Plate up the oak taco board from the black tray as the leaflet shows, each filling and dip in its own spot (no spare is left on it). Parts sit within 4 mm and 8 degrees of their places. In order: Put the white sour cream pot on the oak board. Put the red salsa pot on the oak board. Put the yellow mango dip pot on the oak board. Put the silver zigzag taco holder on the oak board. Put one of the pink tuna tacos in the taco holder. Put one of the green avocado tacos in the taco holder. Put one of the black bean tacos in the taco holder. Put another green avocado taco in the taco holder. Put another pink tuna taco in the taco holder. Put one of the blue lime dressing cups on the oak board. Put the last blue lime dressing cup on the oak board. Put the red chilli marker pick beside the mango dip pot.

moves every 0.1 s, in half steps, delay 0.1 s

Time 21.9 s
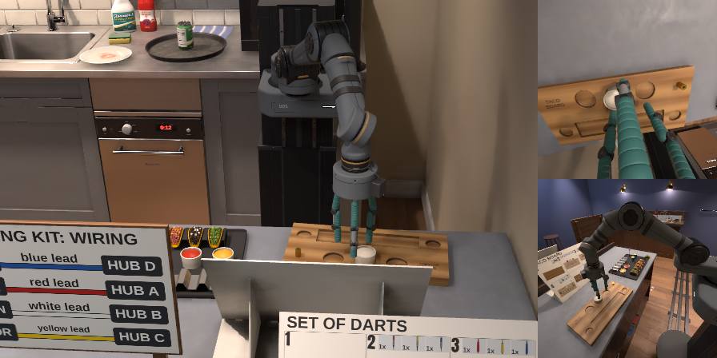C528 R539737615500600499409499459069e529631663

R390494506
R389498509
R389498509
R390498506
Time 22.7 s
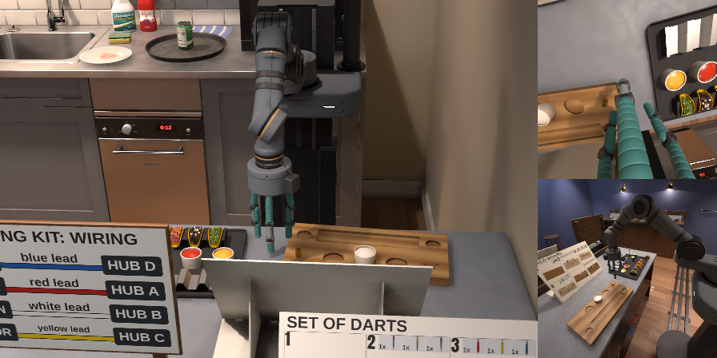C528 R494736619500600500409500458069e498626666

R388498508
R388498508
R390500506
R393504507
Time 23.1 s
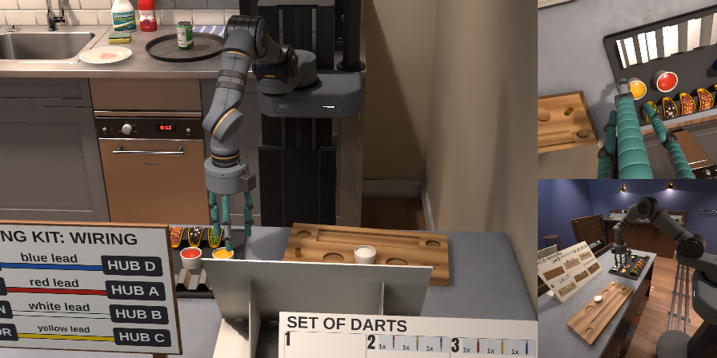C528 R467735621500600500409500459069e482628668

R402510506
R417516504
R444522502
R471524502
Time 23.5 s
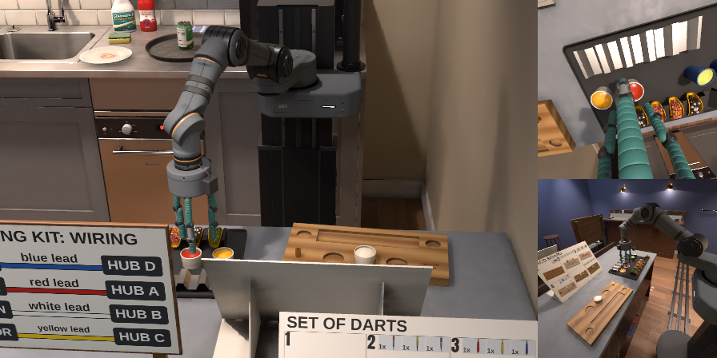C528 R447738622500600500409500459069e469634669

R490514499
R497504499
hold
hold
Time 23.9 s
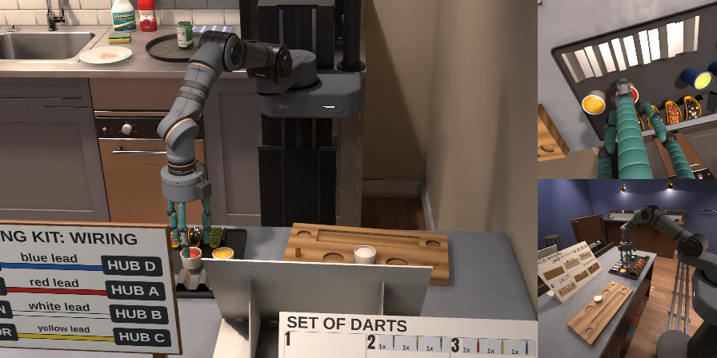C528 R444741623500600500409500459069e466637669

R502510499
R502522499
R501530497
R499530498
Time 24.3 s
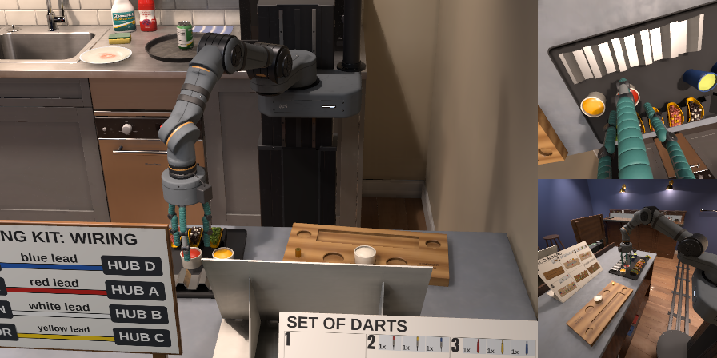C528 R445744622500600500409500459069e466638668

R500528500
R500522500
R500512500
hold
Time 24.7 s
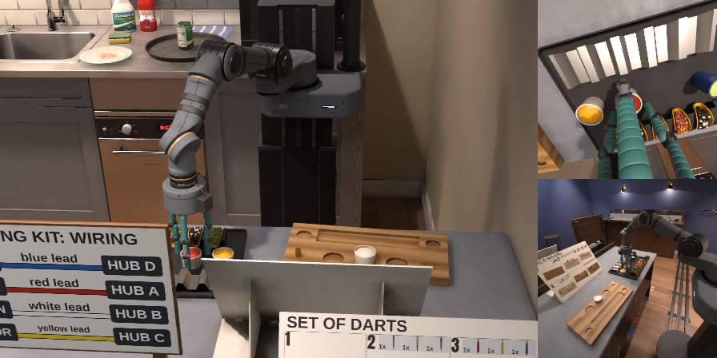C528 R445749622500600500409500459069e466642667

hold
R501498502500500500477
hold
R500500500
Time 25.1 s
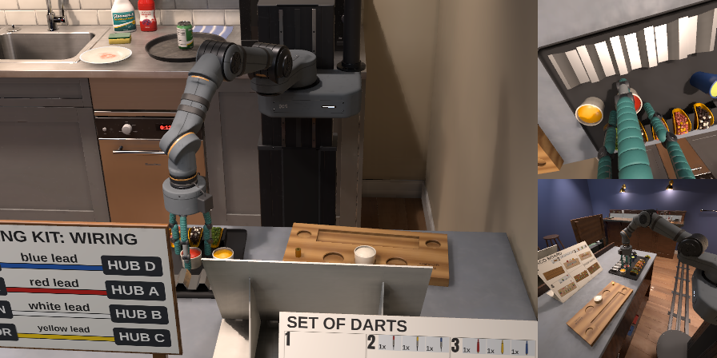C528 R445749622500600500409500459067e466642667

hold
hold
hold
hold
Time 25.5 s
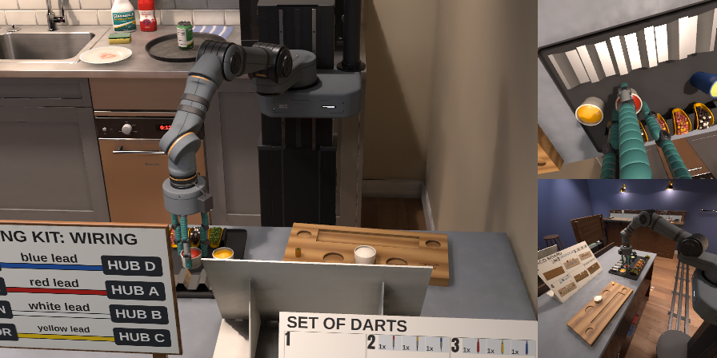C528 R445749622500600500409500459050e466642667

R500500500500500500493
R500500500500500500504
hold
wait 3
R500484500
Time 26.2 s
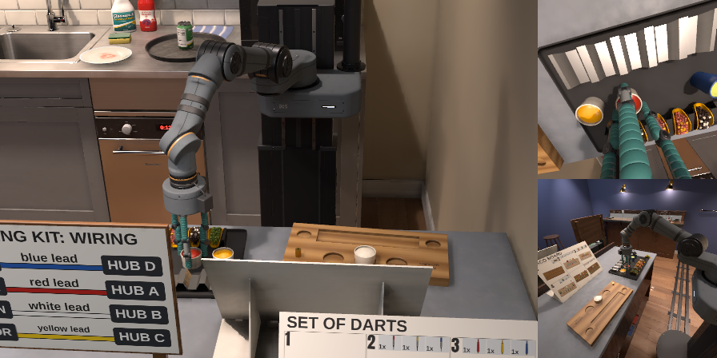C528 R445749622500600500409500459050e466642667

R502466499
R509444499
R526430500
R556436498
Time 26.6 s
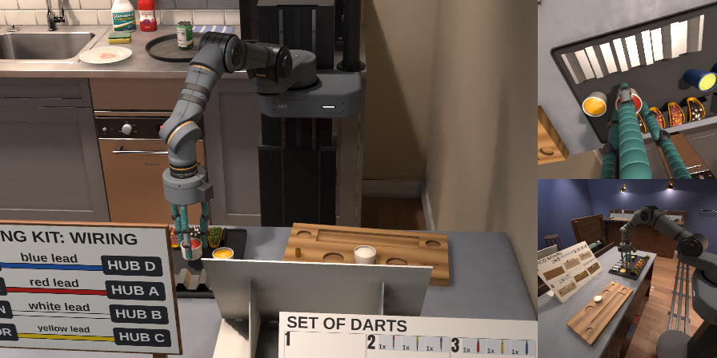C528 R446740622500600499409500459050e467638668

R584454494
R601474490
R603488491
R604498492
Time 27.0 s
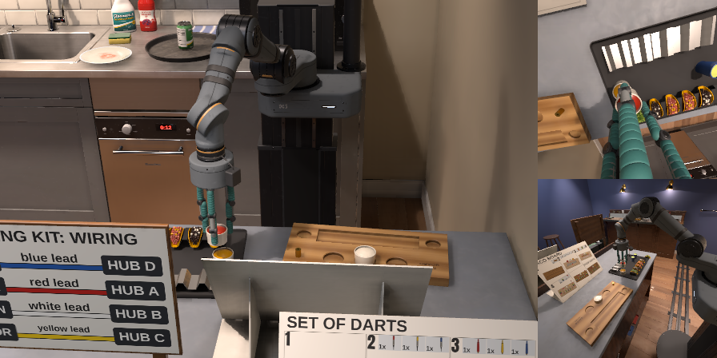C528 R464732620500600500409499459050e478628669

R604500492
R606498494
R606498491
R604498492502500499500
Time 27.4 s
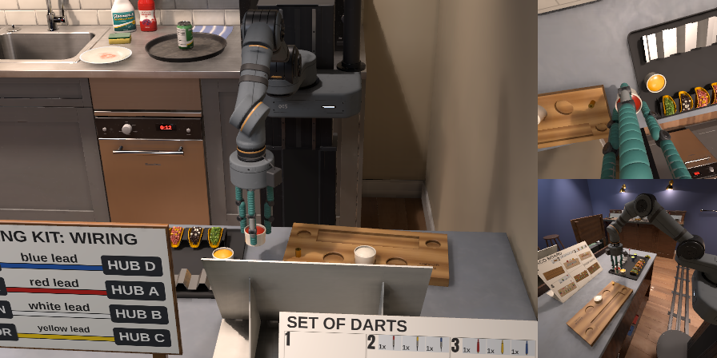C528 R487731618500600500409499459050e492625668

R604500492
R604500492
R604498492
R604498492
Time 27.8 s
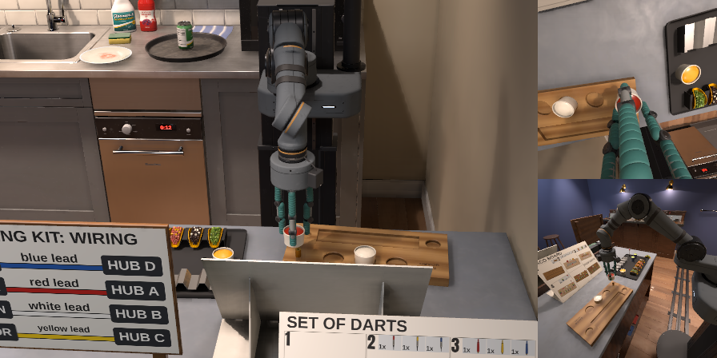C528 R510732616500600500409500459050e507625666

R603498491
R603498491
R603498491
R606500491
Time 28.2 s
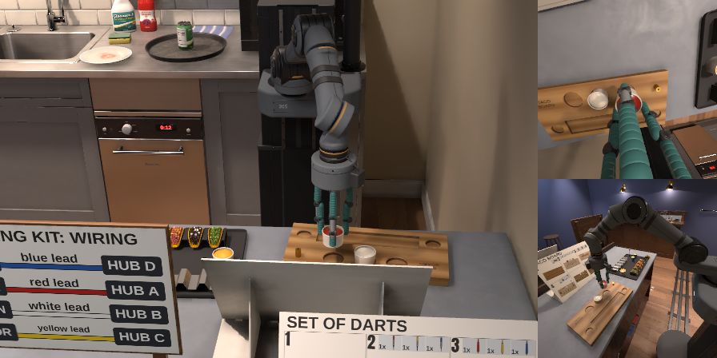C528 R532731614500600501409500459050e521627664

R606500491
R603506491
R599512491
R584526494
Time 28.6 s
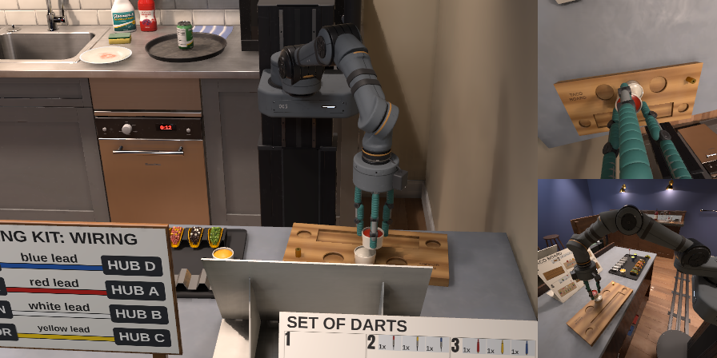C528 R555732612499600501409500459050e536633663

R563538495
R537540495
R514530496
R501516497
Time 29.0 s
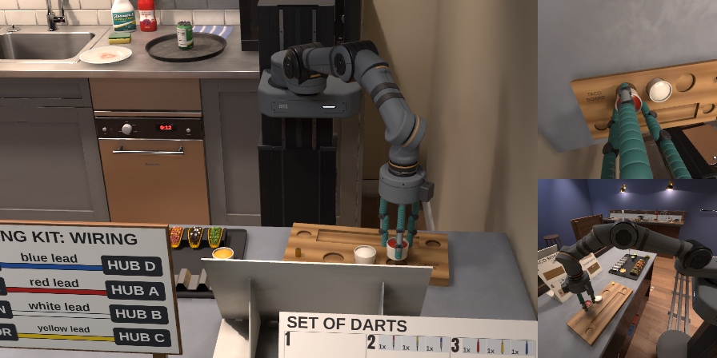C528 R567740611499600500409500459050e546643662

hold
hold
hold
R500512500
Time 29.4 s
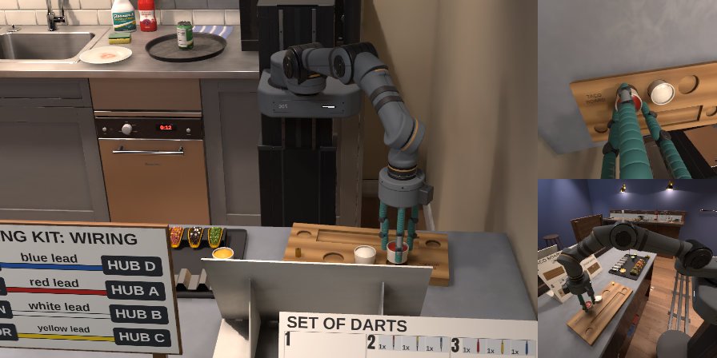C528 R567741611500600500409500459050e546644661

R500522500
R500526500
R500522500
R500512500
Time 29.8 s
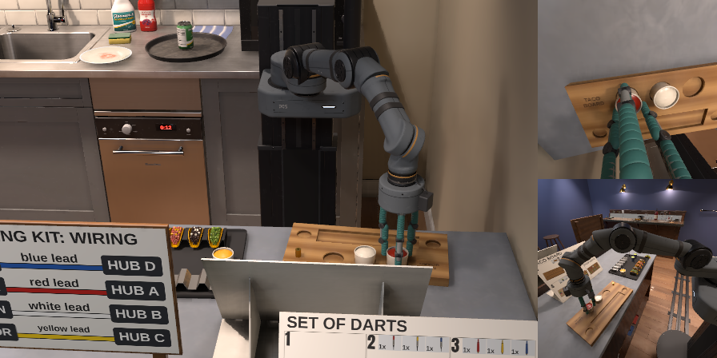C528 R567746611500600500409500459050e547647661

hold
R500502500
hold
R500502500500500500514
hold
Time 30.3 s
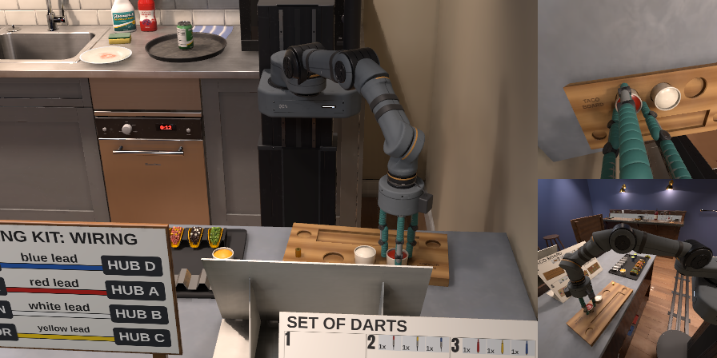C528 R567746611500600500409500459050e547648660

hold
R500500500
hold
hold
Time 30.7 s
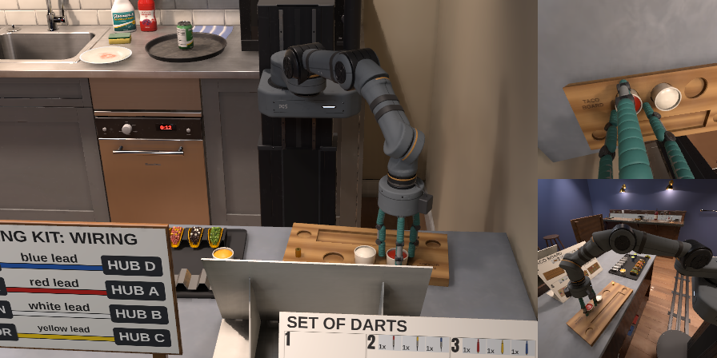C528 R567747611500600500409500459064e547648660

hold
hold
R500484500
R494468502500500500505
R469458503
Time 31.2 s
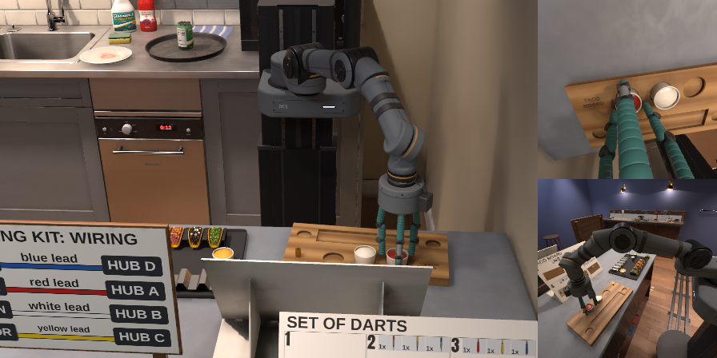C528 R567744611500600500409500459064e547647661

R441460505
R416472506
R401486509
R395496510
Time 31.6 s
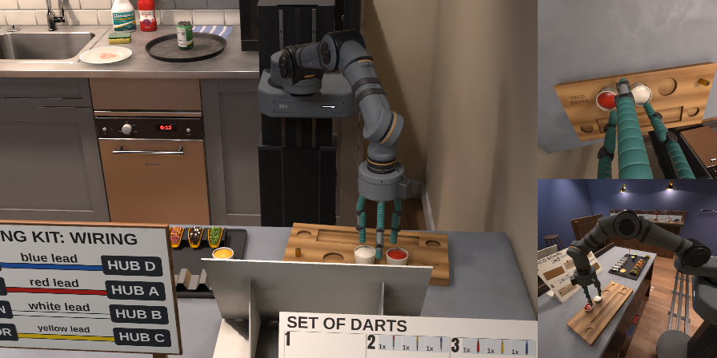C528 R553737612500600500409500459069e538637662

R397500509
R396500508
R394500509
R394502509
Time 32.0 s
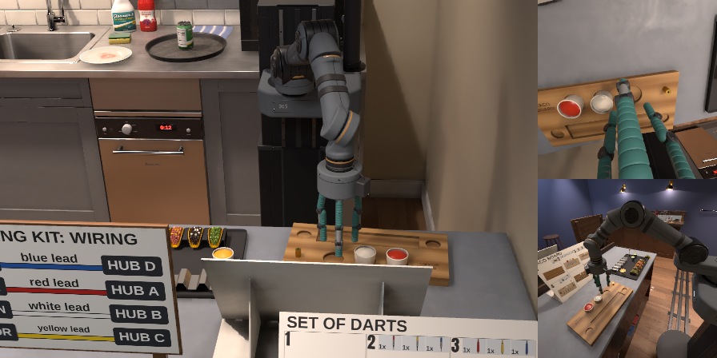C528 R530737614500600500409500458069e523630663

R395502510
R395502510
R396502508
R396500508
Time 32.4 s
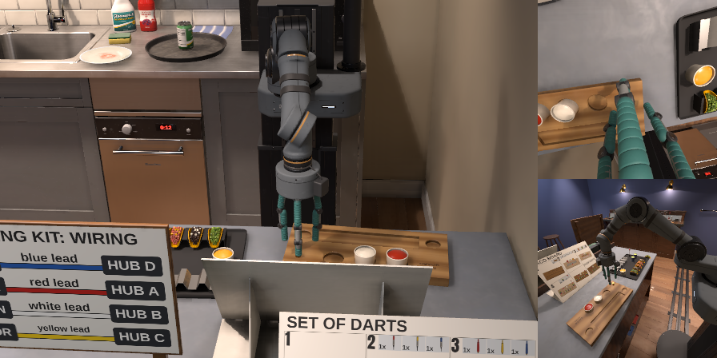C528 R507737617500600500409500458069e508628664

R398500508
R407500510
R420502509
R441502505
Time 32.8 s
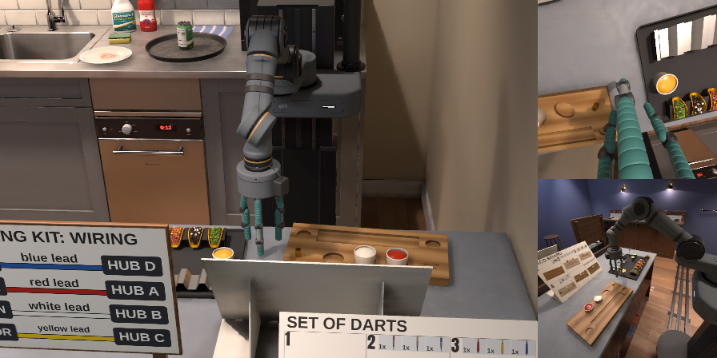C528 R486738619500600500409501458069e494628665

R463500502
R482500502
hold
hold
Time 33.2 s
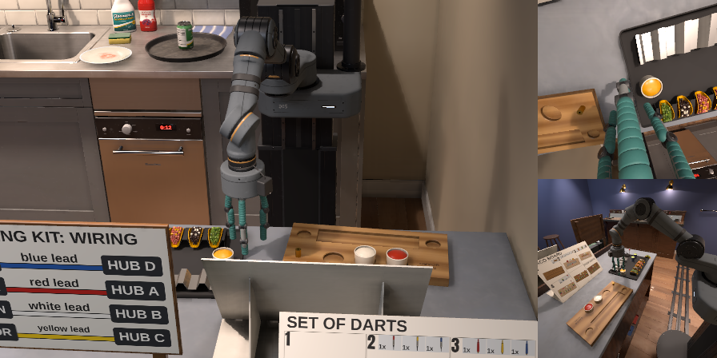C528 R479738620500600500409501458069e488628666

hold
B500495500
B500483500
B500470500
B500464500
